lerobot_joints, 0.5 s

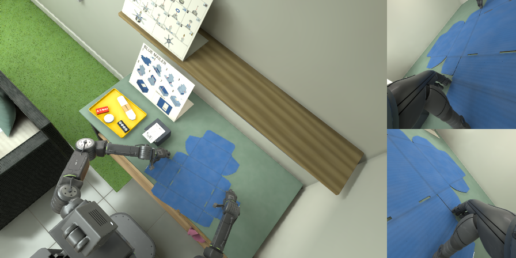R joints 51 42 -50 69 63 -57 -7, 632 -296 16, -7 -3 -100, 92 38 -8, 81, tips 13 -11 103, 17 89 104, 2 92 105, -11 90 102, -24 88 86. L joints 51 41 -66 100 42 -63 35, 545 133 15, -7 3 -100, -93 36 7, 81, tips 13 11 103, 18 -89 104, 4 -94 105, -11 -90 102, -24 -88 86. Torso joints 699. Base. Camera 186 -206 1505, 39 20 -90, 67 -73 12
{"right_j1.pos": 50.6, "right_j2.pos": 41.8, "right_j3.pos": -49.9, "right_j4.pos": 68.7, "right_j5.pos": 63.0, "right_j6.pos": -56.7, "right_j7.pos": -6.5, "right_grip.pos": 100, "right_thumb_x.pos": 12.6, "right_thumb_y.pos": -10.5, "right_thumb_z.pos": 103.2, "right_index_x.pos": 17.3, "right_index_y.pos": 89.5, "right_index_z.pos": 104.0, "right_middle_x.pos": 2.3, "right_middle_y.pos": 91.8, "right_middle_z.pos": 105.0, "right_ring_x.pos": -10.5, "right_ring_y.pos": 89.9, "right_ring_z.pos": 102.2, "right_little_x.pos": -23.7, "right_little_y.pos": 87.9, "right_little_z.pos": 85.8, "left_j1.pos": 50.7, "left_j2.pos": 41.0, "left_j3.pos": -66.4, "left_j4.pos": 99.8, "left_j5.pos": 42.5, "left_j6.pos": -62.9, "left_j7.pos": 35.4, "left_grip.pos": 100, "left_thumb_x.pos": 12.7, "left_thumb_y.pos": 10.6, "left_thumb_z.pos": 103.2, "left_index_x.pos": 17.7, "left_index_y.pos": -89.3, "left_index_z.pos": 104.1, "left_middle_x.pos": 4.4, "left_middle_y.pos": -93.9, "left_middle_z.pos": 104.6, "left_ring_x.pos": -10.5, "left_ring_y.pos": -90.1, "left_ring_z.pos": 102.1, "left_little_x.pos": -23.7, "left_little_y.pos": -87.9, "left_little_z.pos": 85.7, "t1.pos": 698.8, "forward.pos": 0.0, "left.pos": 0.0, "turn_left.pos": 0.0}

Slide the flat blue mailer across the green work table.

{"right_j1.pos": 41.0, "right_j2.pos": 51.3, "right_j3.pos": -49.3, "right_j4.pos": 92.1, "right_j5.pos": 54.3, "right_j6.pos": -58.6, "right_j7.pos": 14.0, "right_grip.pos": 100, "right_thumb_x.pos": 12.5, "right_thumb_y.pos": -10.3, "right_thumb_z.pos": 103.3, "right_index_x.pos": 17.1, "right_index_y.pos": 85.7, "right_index_z.pos": 104.7, "right_middle_x.pos": 3.5, "right_middle_y.pos": 89.5, "right_middle_z.pos": 105.0, "right_ring_x.pos": -10.6, "right_ring_y.pos": 89.9, "right_ring_z.pos": 102.2, "right_little_x.pos": -23.7, "right_little_y.pos": 87.8, "right_little_z.pos": 85.8, "left_j1.pos": 48.0, "left_j2.pos": 51.8, "left_j3.pos": -65.8, "left_j4.pos": 106.4, "left_j5.pos": 50.4, "left_j6.pos": -56.8, "left_j7.pos": 24.5, "left_grip.pos": 100, "left_thumb_x.pos": 12.7, "left_thumb_y.pos": 10.3, "left_thumb_z.pos": 103.3, "left_index_x.pos": 17.7, "left_index_y.pos": -89.0, "left_index_z.pos": 104.3, "left_middle_x.pos": 2.7, "left_middle_y.pos": -89.2, "left_middle_z.pos": 105.7, "left_ring_x.pos": -10.5, "left_ring_y.pos": -90.1, "left_ring_z.pos": 102.1, "left_little_x.pos": -23.7, "left_little_y.pos": -87.9, "left_little_z.pos": 85.7, "t1.pos": 698.8, "forward.pos": 0.1, "left.pos": -0.1, "turn_left.pos": 0.0}
